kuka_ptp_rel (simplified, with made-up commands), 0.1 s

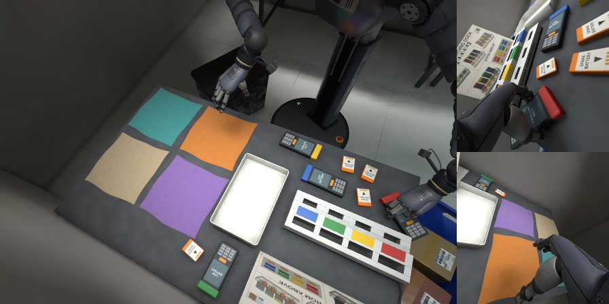R joints 85 13 -91 83 -130 76 -104, 623 22 200, 0 0 -100, 100 0 0, 96, tips 15 -12 123, 21 106 124, 4 106 125, -13 107 122, -28 104 102. L joints -24 49 34 81 75 -54 -56, 369 638 20, 5 20 -98, -96 27 0, 63, tips 16 -9 125, 23 -87 126, 6 -86 125, -10 -41 58, -21 -40 53. Torso joints 743. Base. Camera 942 512 891, -23 -42 -88, -82 58 -6

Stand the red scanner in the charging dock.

R: PTP_REL {A1 0.00, A2 0.05, A3 0.00, A4 0.08, A5 -0.01, A6 0.01, A7 0.03}
L: PTP_REL {A1 -0.34, A2 0.00, A3 0.29, A4 0.49, A5 -0.09, A6 -0.12, A7 0.34}
L: GRIP(47.7)
L: SET_middle({middle_x 0.0, middle_y 1.0, middle_z 0.0})
